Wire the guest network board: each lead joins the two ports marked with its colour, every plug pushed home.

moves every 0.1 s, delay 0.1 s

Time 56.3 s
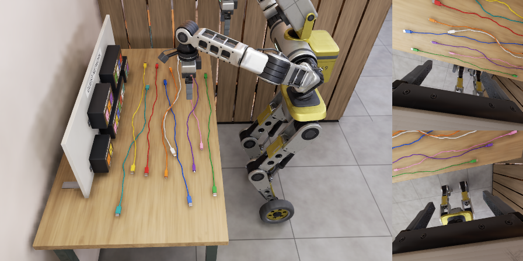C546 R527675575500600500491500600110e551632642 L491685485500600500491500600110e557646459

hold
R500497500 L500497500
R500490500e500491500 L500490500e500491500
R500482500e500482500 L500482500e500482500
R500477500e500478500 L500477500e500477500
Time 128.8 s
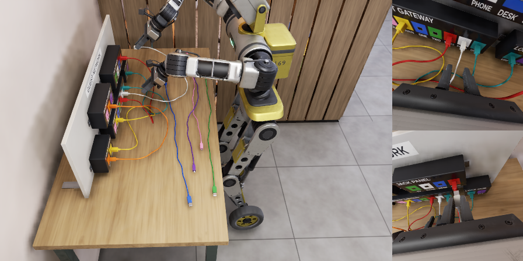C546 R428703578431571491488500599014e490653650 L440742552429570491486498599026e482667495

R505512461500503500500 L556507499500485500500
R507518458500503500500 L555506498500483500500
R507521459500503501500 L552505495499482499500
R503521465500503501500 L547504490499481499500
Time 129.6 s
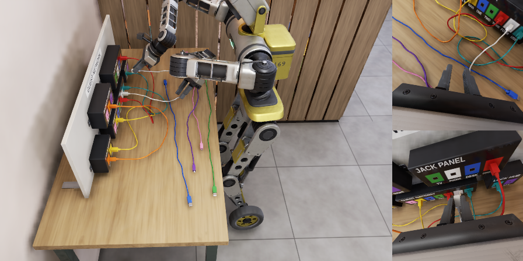C546 R424715553429570497496500600014e473655623 L480746542443570457440499580026e484678506

R483499500 L516502479500489500500e499502495
R491499499 L508501487500494500500e499496497
hold
R500500501 L500500500
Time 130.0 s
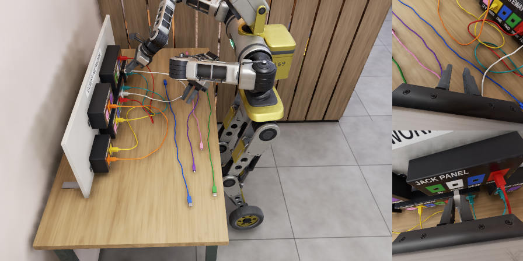C546 R420715553429570497495500600014e472655623 L484746537448570452432500573026e484678505

hold
hold
R500500500 L500500500
R498500500 L500500497500499500500
R494499499500501499500 L500500493500498500500e499494497
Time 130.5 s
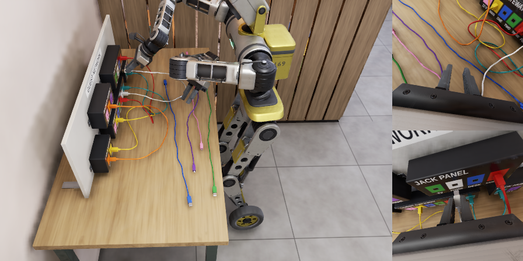C546 R419715553429570497495500600014e473655623 L484746536448570451431500573026e483678504

R492499499 L500500487500497500500e499488497
R493499499 L500500482500496500500e497489492
R494500500 L500500478500494500500e498493487
R494500500 L500500473500493500500e498486486
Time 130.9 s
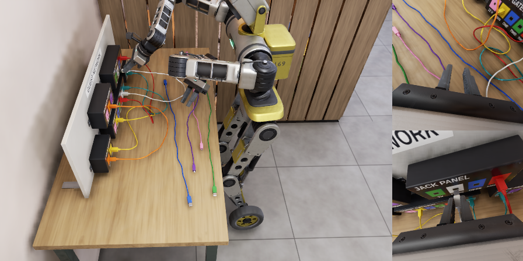C546 R416715553430571497496500600014e472655622 L484746529451570448427500568026e483673501

R492500500 L501500468500492500500e498483483
R491500500500500501500 L502500465500491500500
R488500500 L502500461500491499500e499486474
R486500501500500502500 L502500457500490499500e501481474
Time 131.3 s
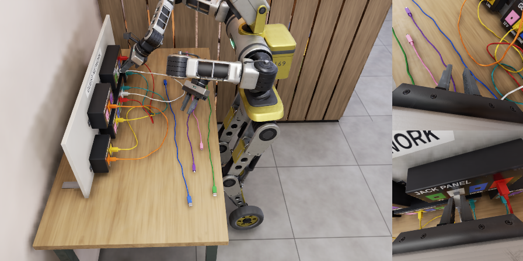C546 R414715553430571497496500600014e472656621 L485746514458571443419500558026e482667492

R485500501 L502500454500489500500e502485469
R483500501500500503500 L501501451500488500500
R484500502 L501500448500487499500
R484500502 L502500447500487499500e511496449
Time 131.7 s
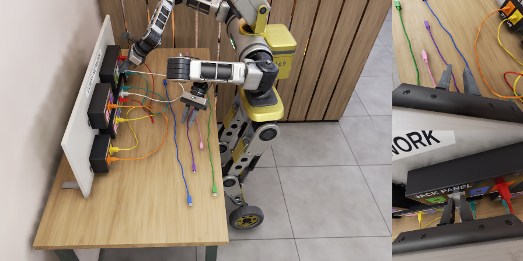C546 R412715553430571497495500600014e472656620 L487746493469571436410500543026e484662475

R487500501 L501501446500486500500e515497448
R493500501500500501500 L501501444500486500500
R497500501 L501501444500486499500
R499500500500500500500 L502500445500487499500e533502445
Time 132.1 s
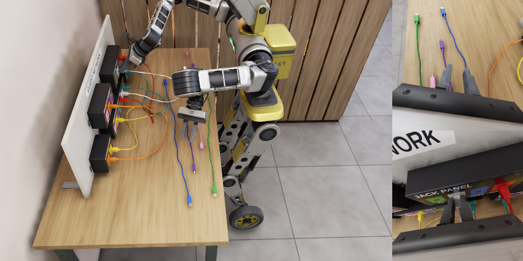C546 R412715553430571497495500600014e472656621 L489746469483571432403500523026e493659453

R499500500 L503500447500487500500e540513442
L503500449499488500500e543517448
L502499455499489500500e541515459
L503499464500491500500e537516469
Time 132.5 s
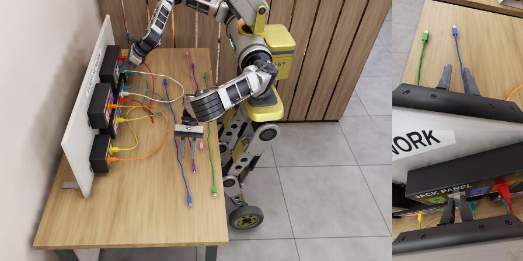C546 R412715553430571497495500600014e472656621 L490746445498571430400500504026e511665430

L502500476500494500500e526512480
L501500489
hold
L499500500
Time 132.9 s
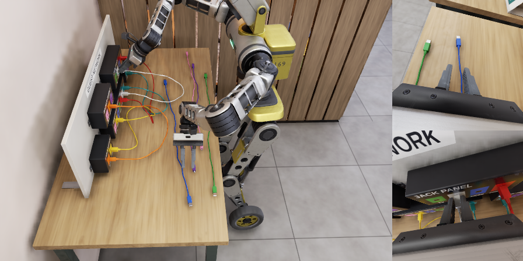C546 R412715553430571497495500600014e472656621 L491746440500571430400500500026e519668425

hold
R500500500500500500512
L500500499
L500500497500499500500
L500500496
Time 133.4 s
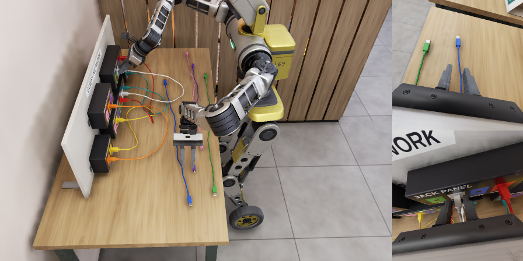C546 R412715553430571497495500600026e472656621 L491746440500571430400500500026e519668425

R502499500 L500500496500499501500
R506496500 L500500495500499501500
R512491500 L501500494500498500500
R518485501 L501500493e506504497
